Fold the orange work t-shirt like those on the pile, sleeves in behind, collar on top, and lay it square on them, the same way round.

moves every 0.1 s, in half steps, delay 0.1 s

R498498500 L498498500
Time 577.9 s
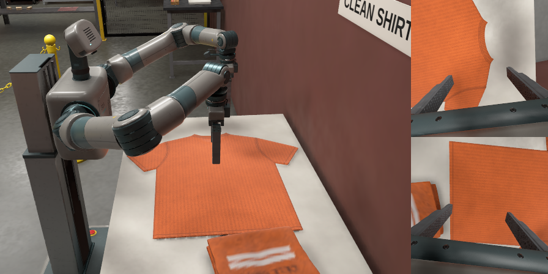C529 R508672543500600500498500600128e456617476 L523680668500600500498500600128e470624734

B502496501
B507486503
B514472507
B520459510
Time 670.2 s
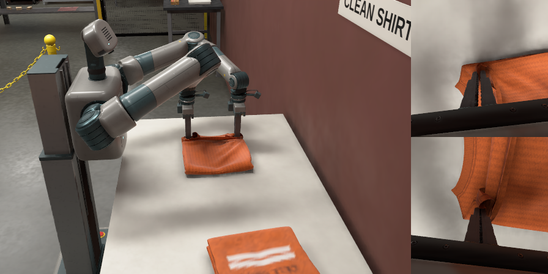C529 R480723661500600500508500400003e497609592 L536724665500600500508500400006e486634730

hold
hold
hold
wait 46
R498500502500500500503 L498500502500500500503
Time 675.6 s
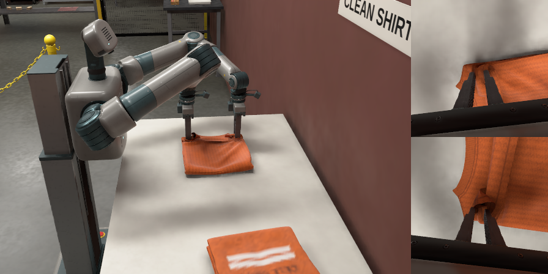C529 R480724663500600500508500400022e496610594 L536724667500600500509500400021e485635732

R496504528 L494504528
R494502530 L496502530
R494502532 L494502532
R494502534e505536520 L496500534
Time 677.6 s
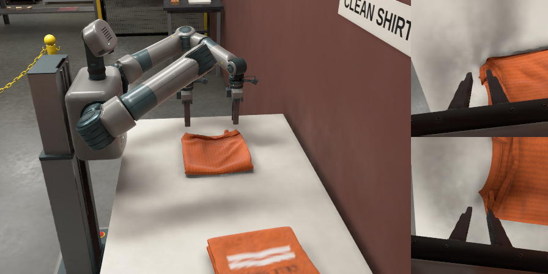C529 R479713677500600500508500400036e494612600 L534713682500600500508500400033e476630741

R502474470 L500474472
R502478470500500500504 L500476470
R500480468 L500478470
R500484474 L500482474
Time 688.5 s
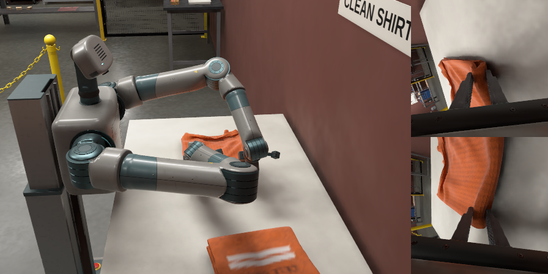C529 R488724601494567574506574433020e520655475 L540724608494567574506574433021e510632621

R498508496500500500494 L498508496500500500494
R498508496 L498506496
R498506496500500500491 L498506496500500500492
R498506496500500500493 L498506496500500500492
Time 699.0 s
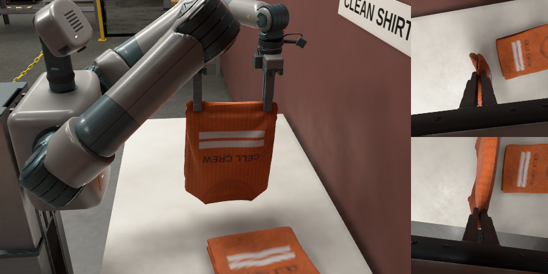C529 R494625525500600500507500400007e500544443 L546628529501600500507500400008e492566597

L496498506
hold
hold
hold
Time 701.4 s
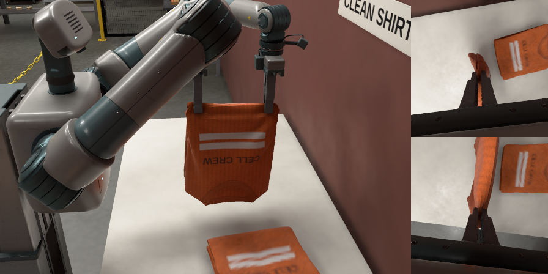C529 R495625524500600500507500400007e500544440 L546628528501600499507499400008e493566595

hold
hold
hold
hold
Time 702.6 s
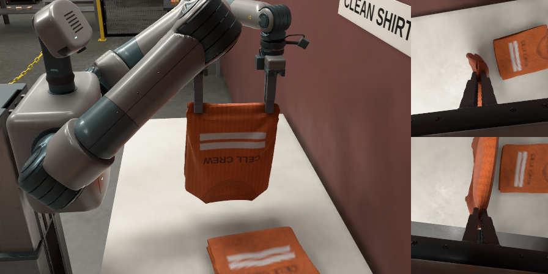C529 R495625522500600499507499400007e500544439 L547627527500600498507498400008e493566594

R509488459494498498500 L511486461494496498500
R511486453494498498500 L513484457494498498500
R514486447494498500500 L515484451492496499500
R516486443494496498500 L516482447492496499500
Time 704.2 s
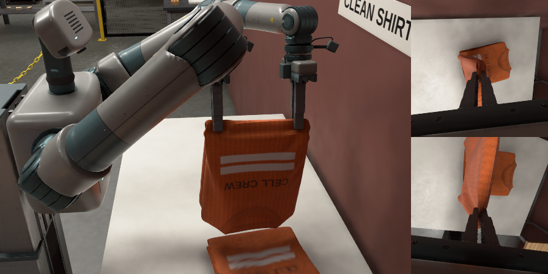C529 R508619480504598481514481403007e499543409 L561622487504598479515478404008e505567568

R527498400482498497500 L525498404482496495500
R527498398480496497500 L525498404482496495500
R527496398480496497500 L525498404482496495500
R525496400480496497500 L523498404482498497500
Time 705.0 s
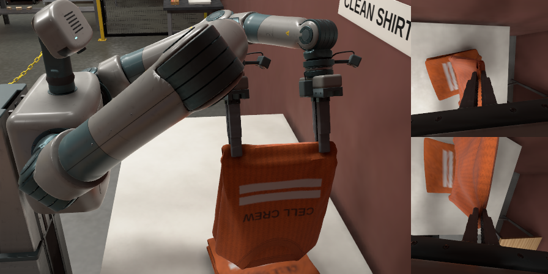C529 R518619446508592462517461410007e495545389 L570622455508591460518460410008e511574545

R520498410482498497500e475496460 L518496415484498495500
R518500415484498497500e479502459 L516498419486498497500
R518500417486498497500e471492464 L517504423486498497500
R517504421488498497500e472494466 L515506425488498497500
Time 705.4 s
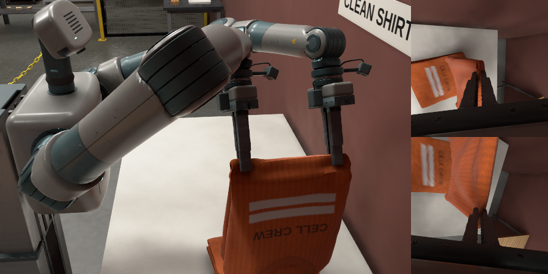C529 R522619433509589455518454413007e491544384 L573622442510588454518453413008e512576537

R513506425488500497500e480500465 L513508429488500497500
R511508431488500497500e490512465 L511508433490500497500
R512510435490500499500e494518464 L510510437490500497500
R510510439490500499500 L510512443490498497500
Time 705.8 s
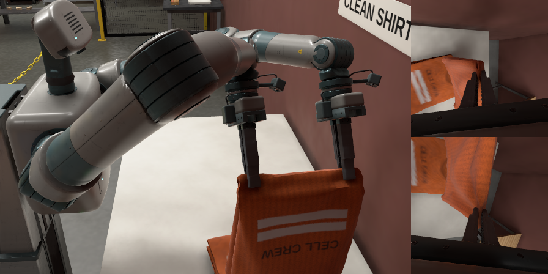C529 R525621419511585449517448416007e487545376 L576623429511585449517448417008e512581525

R508510443490500499500 L508510447
R506510449 L507510453492500499500
R505508456492500499500 L505508458492500499500
R505508462494500498500 L503508464
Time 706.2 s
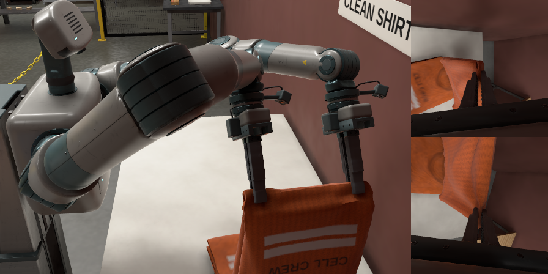C529 R527623411511583446517445419007e486547372 L578625421512583446517444419008e512584519

R504506468494500498500 L502506468494500498500
R502506474494500498500 L500504474
R500504478 L501502480496500498500
hold
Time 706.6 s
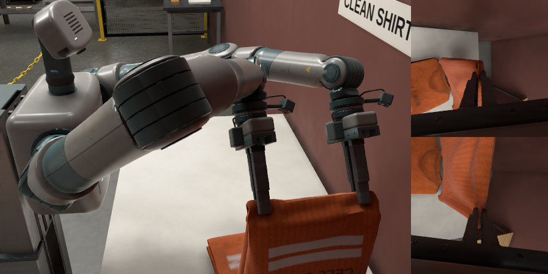C529 R528625404512581443517442420007e485549368 L579627415512581443517442420008e511587512

L498500496
R498498500
hold
hold
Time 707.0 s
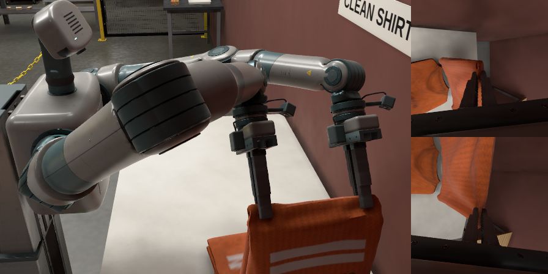C529 R528625403512581442517441421007e485550367 L579627413512581443517441421008e511587511

hold
hold
R496496502 L494496504
R496496504 L492496507
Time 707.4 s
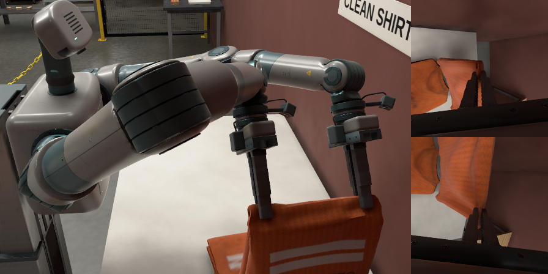C529 R528625403512581442517441421007e485550367 L579627413512581443517441421008e511587511

hold
R496496504 L494496506
hold
hold
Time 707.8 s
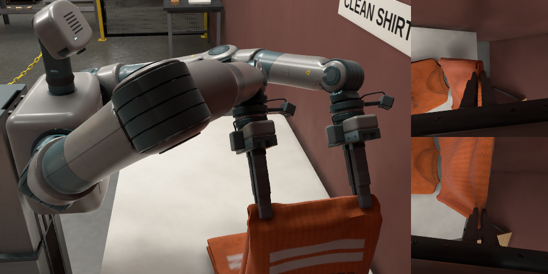C529 R528625403512581442517441421007e485550367 L579627414512581443516441421008e511587512

hold
hold
hold
hold
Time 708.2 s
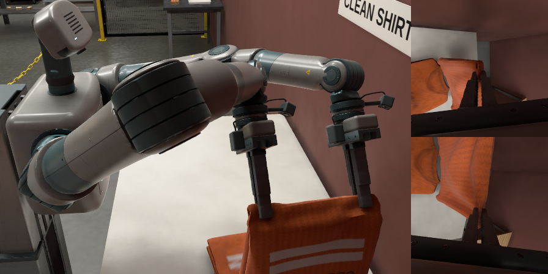C529 R528625403512581442517441421007e485550367 L579627414512581443517441421008e511587512

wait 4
L496498502
R498506496 L498506496
R501516488498500498500 L499516488
R503526482 L499524482498500500500
R502532478 L500530478
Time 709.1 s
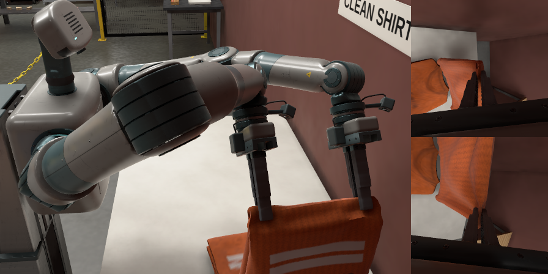C529 R528627401512581442516441421007e485551366 L579629412512581442517441421008e510589509

R501534482e509518489 L499532480496498498500
R501536486498500498500 L499536486
R500540494 L498540494
R500544498496500498500 L498542500496500498500
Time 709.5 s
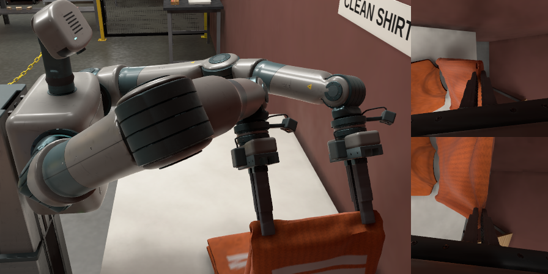C529 R529633398513580442516440421007e486554365 L580635409512580442517440422008e511592508

R498550502 L496548502
R496554504 L496554504
R495554510498500500500 L494554506496500500500
R495550514 L493550511
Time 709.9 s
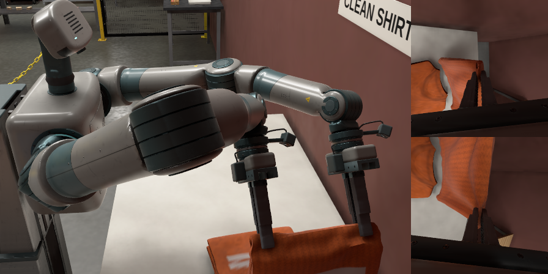C529 R529642398513579441516439422007e491557366 L580644409513579441516439422008e513597512

R494540523e532514528 L491540521
R492532533498500500500 L490530533
R487524547 L487524547
R484520559 L484518559
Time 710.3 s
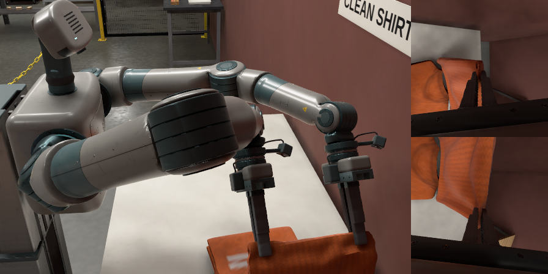C529 R529648402512579440516439423007e494559369 L580650412513579440517439423008e515599517

R483518567 L483518567
R483520571 L481518570
R485522569 L483520567
R485524565e537504566 L483522565
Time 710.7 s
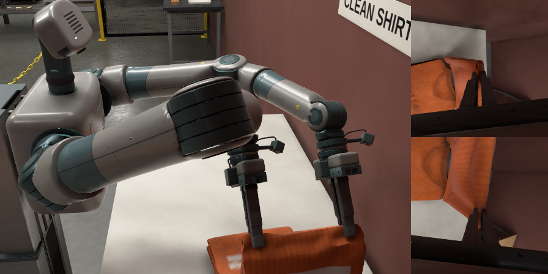C529 R526651412513579440516438423007e500559378 L577653422513579440517438423008e517599530

R484526563 L484524561
R484526561 L484524561
R484528561 L484526561
R486528561 L484526559
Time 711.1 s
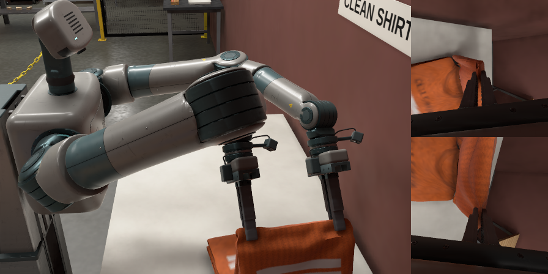C529 R524656422512579440516438423007e506559389 L575657431513579440517438423008e518600541

R486530559 L484528557
R486530557 L486528555
R486530553 L486530555498500498500
R486532553498500498500 L486530553
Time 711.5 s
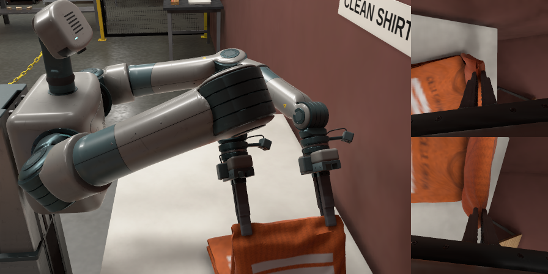C529 R523661431512579440516438423007e511562399 L573662440513579440517438423008e518601551

R486532551 L488530551
R488532551e525522564 L487532549498500500500
R487532547e520522561 L489530545
R489532545498500500500 L487530543
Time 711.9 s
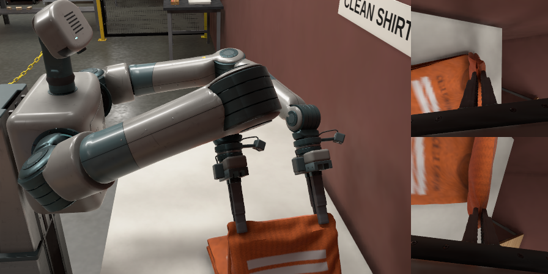C529 R521667440513578439516437424007e516566411 L572668449513578439516437424008e517604562

R489532541 L489530541498500500500e493520541
R489530541 L489530539e493520539
R489530539 L489530537e493522537
R491530537498498500500 L490530535498500500500e492524535
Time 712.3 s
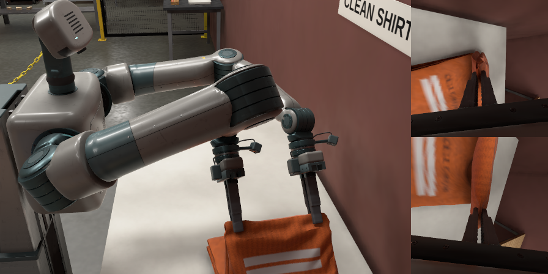C529 R519671445513577438516437424007e518569418 L570673455513578438516437424008e516606567

R492528533 L490528533
R492528531 L492526531
R492526529 L492524529498500500500
R492524525500500498500 L492522525
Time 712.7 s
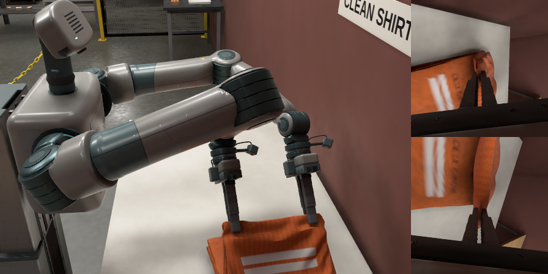C529 R518677451513577437516436425007e520574427 L569678460513577438516436425008e515609573

R493516517 L493516519
hold
hold
hold
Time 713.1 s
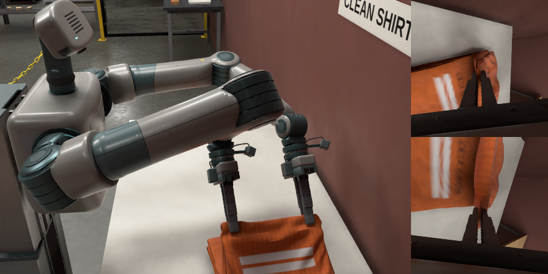C529 R518679453514577437516436425007e521575430 L569680463513577437516436425008e514611575

hold
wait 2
L500498498
R500498498498500500500
hold
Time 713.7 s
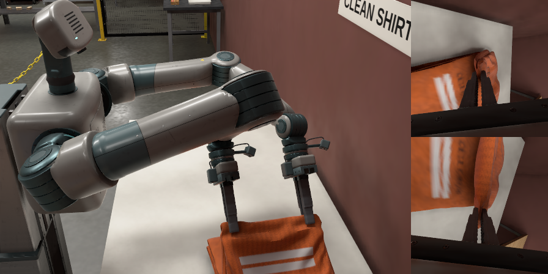C529 R518679453514577438516436425007e521575430 L569680463513577437517436425008e514611575

L498498498498500498500
hold
hold
R496498500
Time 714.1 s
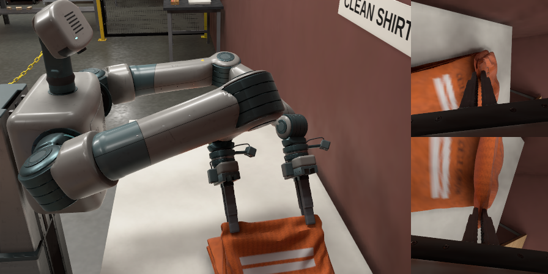C529 R518679453514577437516436425007e521576430 L569681462514576437516436425008e514611575

L498496500500500500500
R496502502 L498498502
R496506506 L496502506
R495510514 L495510512
R493514521498500500500 L493516519498500500500
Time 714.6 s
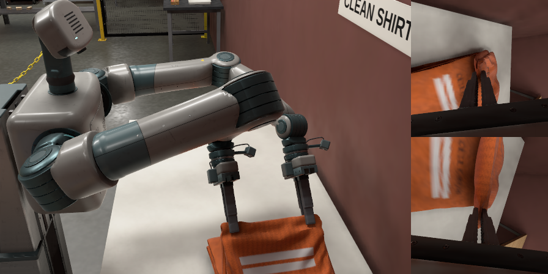C529 R518679454514576437516436425007e521576430 L569681463514576437516436425008e514611575

R492520525 L492520525
R490524531 L490522529496500498500
R490528533498500498500 L490526533
R489532537496500498500 L491530537
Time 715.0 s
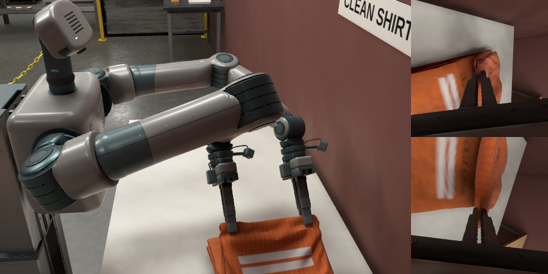C529 R517682457513576436516435426007e522579435 L568684466514576436516435426008e513614579

R489536541 L489532541496502500500
R487538543 L489536543
R487540545498500500500 L487538545496502500500
R487542547496500498500 L489538545496500498500
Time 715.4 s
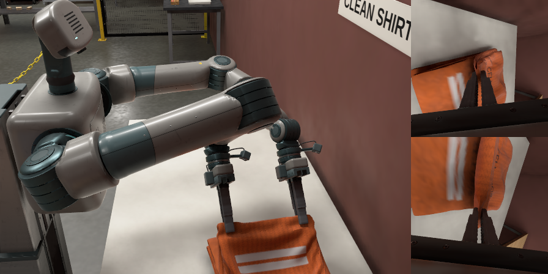C529 R516688463514575435515434427007e522585443 L567689473513575435516434427008e511618585

R487542547 L487540547496500498500
R487544547496500498500 L487540547496500498500
R487544547496500498500 L487540547496500498500
R487544547494500498500 L487540545494500498500
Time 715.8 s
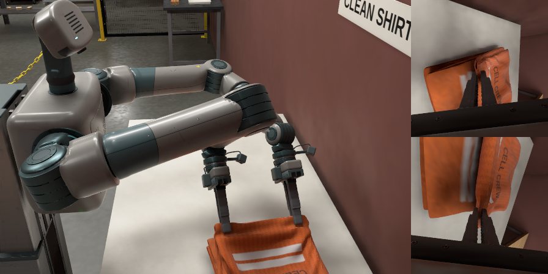C529 R514695471514573433515432428007e522592453 L565696480514573433515432428008e508624592

R487542545 L489540543494500498500
R489538543496500498500e495568542 L489538543494500498500
R489536539496500498500e498572530 L491534539494500498500
R490534535496500498500 L491530537
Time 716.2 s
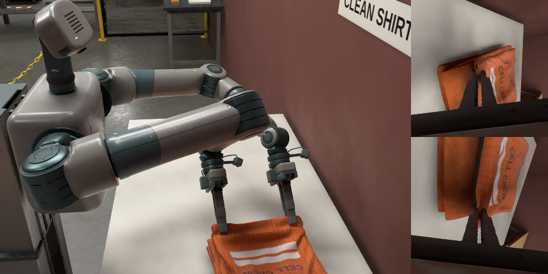C529 R512702479514571431514430431007e520600462 L564702488514571431514430430008e503630598

R492532531496500498500 L490530531496500500500
R492528529 L492526529
R492522525 L492522523496500500500
R493518521498500500500 L493516519
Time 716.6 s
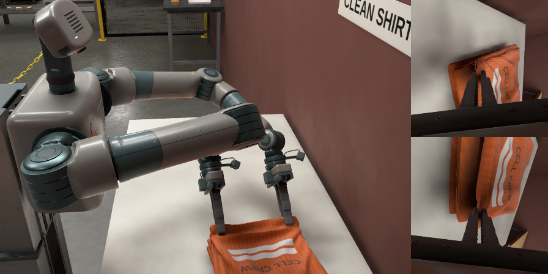C529 R511708484514569429514428432007e519609467 L562708493514569430514428432008e499635602

R495512512 L495512512498500498500
R496508506 L496506506
hold
hold
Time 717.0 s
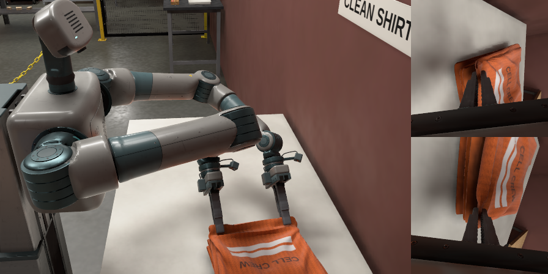C529 R510710487514568429514427433007e518612470 L562710496515568429514427433008e497638604

hold
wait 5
R500496494500498498513 L497496492500498500512
R499492490500498498529 L497494488500498500528
R501490488 L497490486
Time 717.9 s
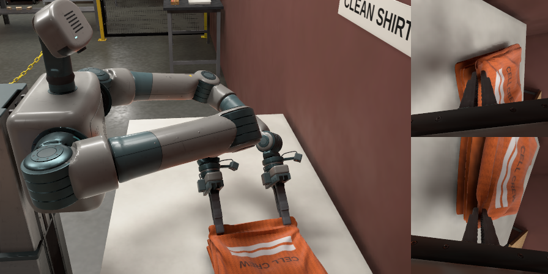C529 R510710487515568429514427433016e518612471 L562710496515568429514427433017e497638604

R501488488500500500509 L499488486500500500509
R501488490 L499486490502500500500
R500488496504500500500 L500488496504500502500
R497490508506500502500 L497490508508500501500
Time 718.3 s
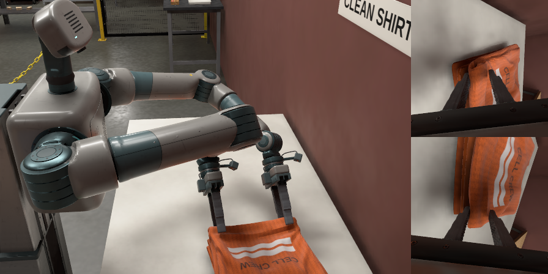C529 R511709486515568429514427433045e518611469 L562709494515568429514427433045e498637603

R493494519510500501503 L493494519510500501503
R490498529512500503500 L492498529512500503500
R490500533514500503500 L490498533514500503500
R490500533516500503500 L490498533514500503500
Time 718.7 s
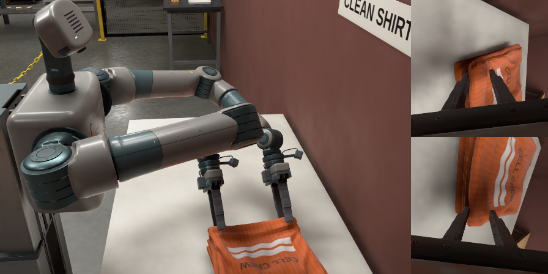C529 R510708489515572432515431429048e519609469 L561708498514572433515431429048e499632604

R492496531516500503505 L492496529516500503505
R492490527518500503500 L492492527518500505500
R494484524518500503503 L492484525520500505503
R494472523520500505500 L494470523520500505500
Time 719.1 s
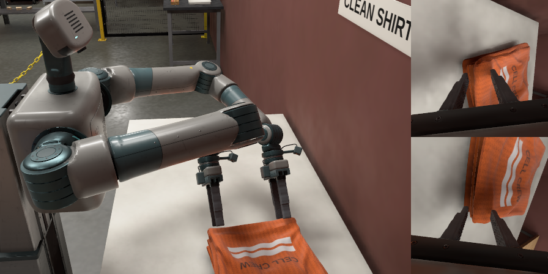C529 R509708494513578439516438424056e519607467 L560708502513578439517438424056e499626605

R493462521520500505503 L491462521520500505504e513438489
R493452517522500504500 L493452519522500504500e515432485
R493448515522500504505 L493446515522500504504
R497444508518500505500 L497442510520500505500
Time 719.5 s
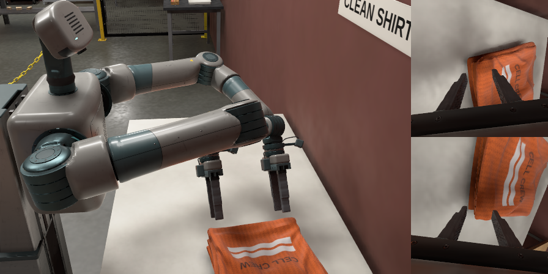C529 R508703497512584447518446418059e521604462 L560703506511584447518446418060e501619604

R496444504514500503504 L496444504516502503505
R498444502512500503500 L496444502514502503500
R498442498510500503504 L496442498512500503504
R498440496510500503500 L498440496510500501500
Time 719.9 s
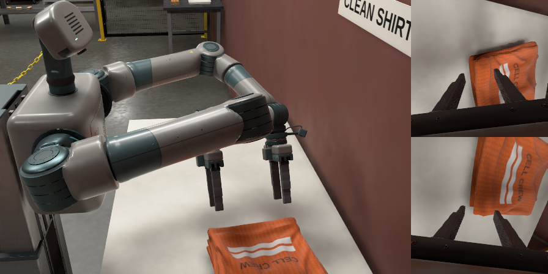C529 R508694499510589455519454413068e522597456 L559694507509589455519455413069e502609601

R497440492510500501505 L499440492510500501504
R497440492508500501500 L499440492508500501500
R499440490508500501504 L501438490508500501504
R499440488508500501500 L499440488508500501500
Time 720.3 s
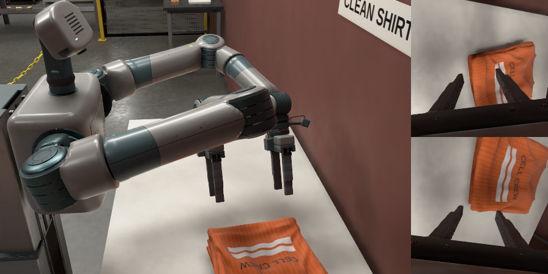C529 R508684498509592461519460410081e522589448 L559684507508592461519460410081e503601598

R501440486508500501503 L501440486508500501504
R501442482508500501500e499462456 L501442484508500501500
R501444482506502502503e497462460 L501442482508500501503
R501446482506502502500 L501446480508500501500
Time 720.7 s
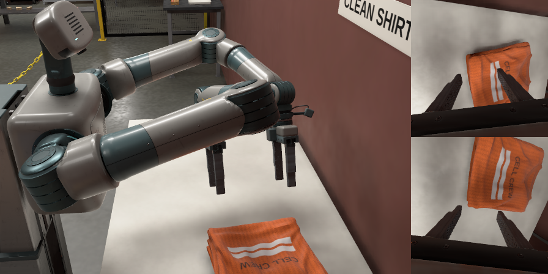C529 R508676496508593465520464409084e522584443 L560676505508593464519463409085e504596595

R501450482506500502503 L501448480508500501500
R503452480506500502500 L501452482506500502500
R503456482506500502500 L501456482506500502500
R501468486 L501468486
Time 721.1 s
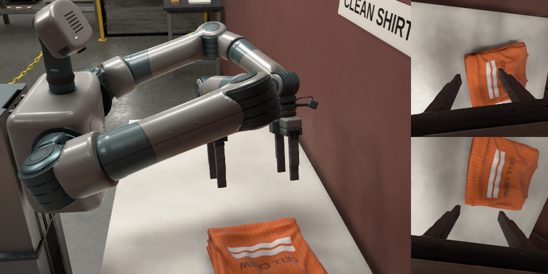C529 R509668494508594468520467408090e521579437 L560668502507595468520467408088e505590591

L499482492502500500503
hold
L498498498500500500500
hold
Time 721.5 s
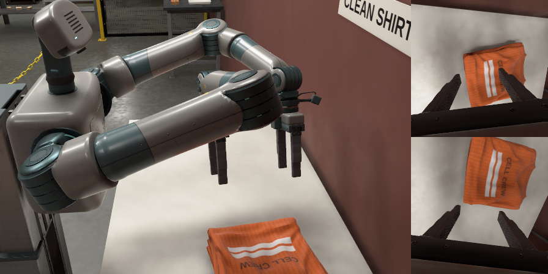C529 R509664492507595470520469407090e521576433 L561664501506595470520469407091e505588589

L498498498
hold
hold
hold
